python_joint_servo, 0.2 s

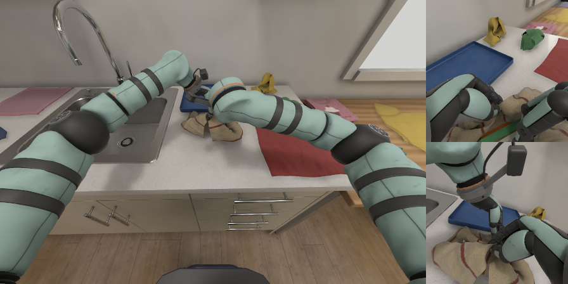R joints 88 37 -56 105 72 -109 142, 588 11 1002, 27 40 -88, 92 -36 12, 0, tips 11 40 102, 19 44 105, 3 46 105. L joints 95 31 -57 53 120 -81 52, 648 -9 973, -41 -39 -82, -88 39 25, 0, tips 6 -42 101, 17 -38 103, 4 -49 107. Torso joints 178. Base. Head 0 35. Camera 192 0 1293, 68 0 -73, 0 -100 0
right.servo_j([1.541, 0.641, -0.971, 1.836, 1.249, -1.899, 2.478])
right.gripper.move(0.000)
right.move_thumb(0.011, 0.040, 0.102)
right.move_index(0.019, 0.044, 0.105)
right.move_middle(0.003, 0.046, 0.105)
left.servo_j([1.664, 0.540, -0.997, 0.920, 2.095, -1.419, 0.900])
left.gripper.move(0.000)
left.move_thumb(0.006, -0.042, 0.101)
left.move_index(0.017, -0.038, 0.103)
left.move_middle(0.004, -0.049, 0.107)
torso.move(0.178)
base.move(0.000, 0.000, 0.000)
head.move(0.000, 0.611)

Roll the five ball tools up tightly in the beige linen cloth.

right.servo_j([1.550, 0.645, -0.967, 1.838, 1.256, -1.908, 2.481])
right.move_thumb(0.016, 0.063, 0.089)
right.move_index(0.016, 0.026, 0.095)
right.move_middle(0.004, 0.036, 0.100)
left.servo_j([1.667, 0.548, -0.997, 0.936, 2.087, -1.413, 0.912])
left.move_thumb(0.014, -0.049, 0.099)
left.move_index(0.017, -0.037, 0.102)
left.move_middle(0.004, -0.040, 0.103)
